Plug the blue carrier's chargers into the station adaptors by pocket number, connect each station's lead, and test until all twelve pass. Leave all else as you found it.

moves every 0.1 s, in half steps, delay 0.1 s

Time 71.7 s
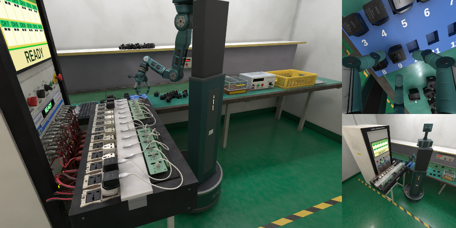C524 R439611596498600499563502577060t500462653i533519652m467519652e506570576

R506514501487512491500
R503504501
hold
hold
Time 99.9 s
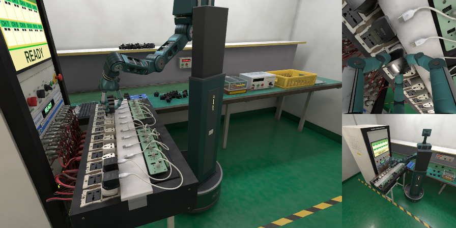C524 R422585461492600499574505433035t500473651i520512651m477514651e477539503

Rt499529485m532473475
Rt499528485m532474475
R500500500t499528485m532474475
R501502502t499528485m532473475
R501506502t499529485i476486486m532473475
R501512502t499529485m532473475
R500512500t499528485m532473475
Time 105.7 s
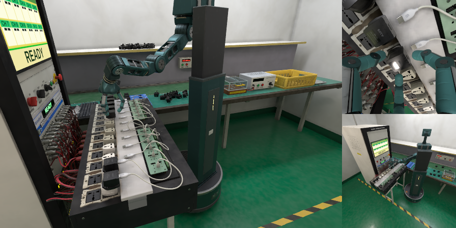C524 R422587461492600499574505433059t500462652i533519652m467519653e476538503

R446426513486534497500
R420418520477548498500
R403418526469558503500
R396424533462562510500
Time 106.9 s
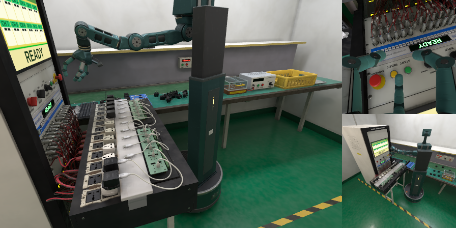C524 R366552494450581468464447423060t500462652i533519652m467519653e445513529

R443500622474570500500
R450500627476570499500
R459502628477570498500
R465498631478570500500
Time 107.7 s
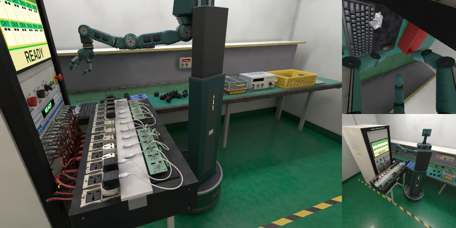C524 R349552549435576504425435510060t500462652i533519652m467519653e437512558

R498498594483548496500
R500500564489532498500
R503500534494518499500
R500500512
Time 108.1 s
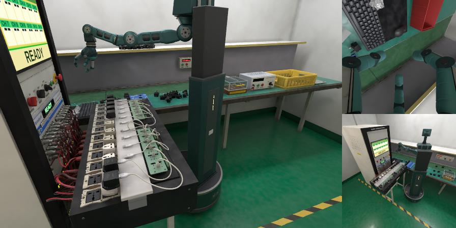C524 R349552567440578516431439539060t500462652i533519652m467519653e436510566

hold
R500498500
hold
hold
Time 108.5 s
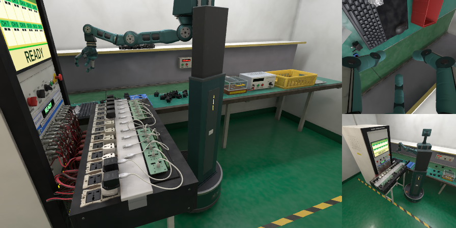C524 R349552568440578516432439541060t500462652i533519652m467519653e436510566

hold
R500506500
R500518500e500524500
R500534500e500542500
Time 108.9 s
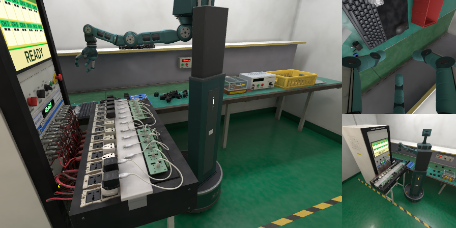C524 R349554568440578516432439540060t500462652i533519652m467519653e436512566

R500548500e500552500
R500552500e500552500
R500554500e500552500
R500546500e500548500
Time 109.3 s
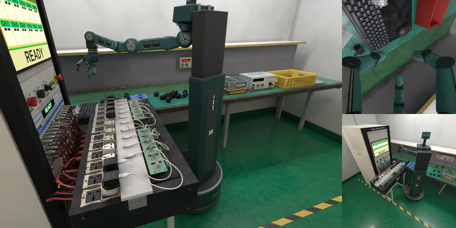C524 R349565568440578516432439540060t500462652i533519652m467519653e436523566

R500534500e500538500
R500516500
hold
hold
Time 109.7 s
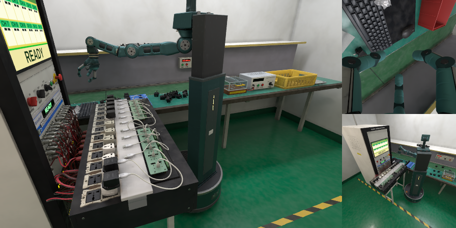C524 R349569568440578516432439540060t500462652i533519652m467519653e436527566

hold
hold
R502506515497508499500
R507514533493518497500
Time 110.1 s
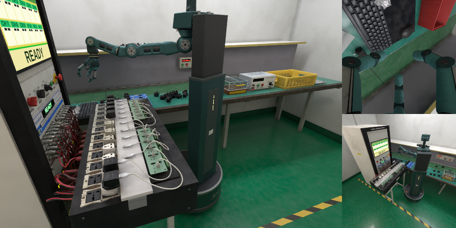C524 R349570569440579517432440542060t500462652i533519652m467519653e436528567

R517526560488534493500
R527536583485546491500
R538540604481558489500
R544538614477566486500
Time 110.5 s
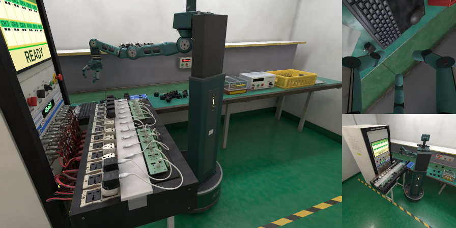C524 R355577586453584526447449568060t500462652i533519652m467519653e437532576

R552532619474572486500
R560526616471576485500
R568524611470578483500
R576528604469578482500
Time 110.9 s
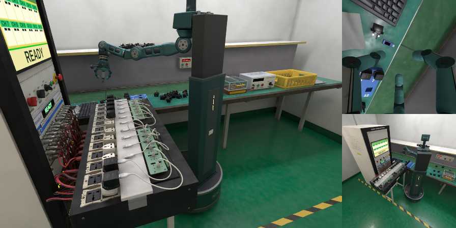C524 R368583610478594527488470595060t500462652i533519652m467519653e441534592

R583544589467578478500
R588560574465576475500
R588574556466568477500
R586584542469562482500
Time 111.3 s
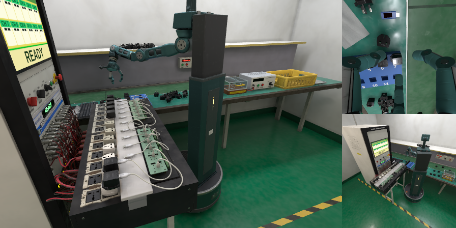C524 R387595626504600507538492592060t500462652i533519652m467519653e449542606

R572586528476554492500
R555576519485542502500
R535556513495528508500
R520536509501518509500
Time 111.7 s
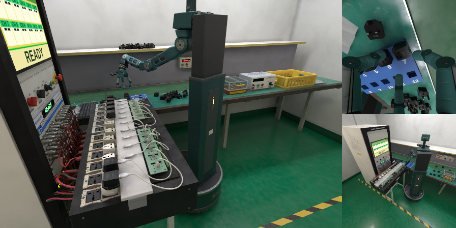C524 R399611630505600493565503576060t500462652i533519652m467519653e461563610

R507516503502508506500
hold
hold
hold
R500506500
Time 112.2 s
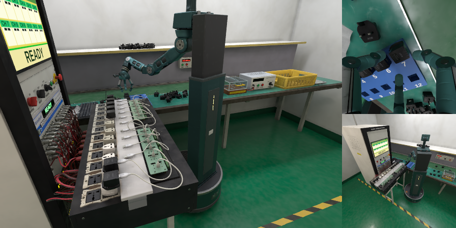C524 R400613630502600493568504574060t500462652i533519652m467519653e463566609

R499516498
R497526499
R497532499502498499500
R498530501
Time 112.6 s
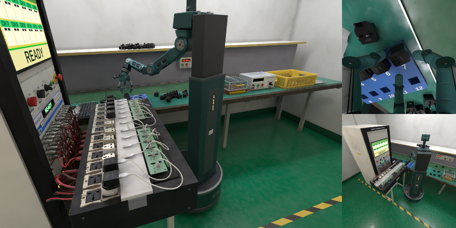C524 R399618630502600494567503574060t500462652i533519652m467519653e463566609

R500526500
R500520500
R500514500
hold
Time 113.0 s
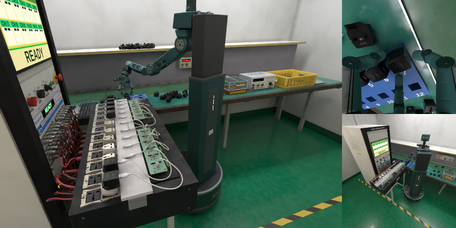C524 R399622630502600494567503574060t500462652i533519652m467519653e463567608

R500502500
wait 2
Rt500503500i498499500m503498500
Rt500505500i496498500m505497500
Rt500505500
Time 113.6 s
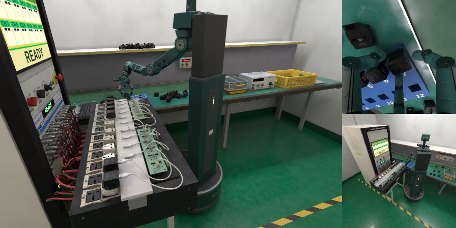C524 R399622630502600494567503574055t500464652i532518652m469518653e463567608

Rt500505500i496498500m505497500
Rt500505500i496498500m505497500
Rt500505500i496498500m505497500
Rt500505500i496498500m505497500
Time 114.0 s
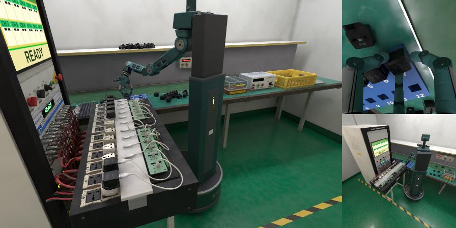C524 R399622630502600494567503574044t500470653i527516652m474515653e463567608

Rt500499500i496498500m501500499
Ri496498500
Rt500499499i496498500m500500499
Ri496498500
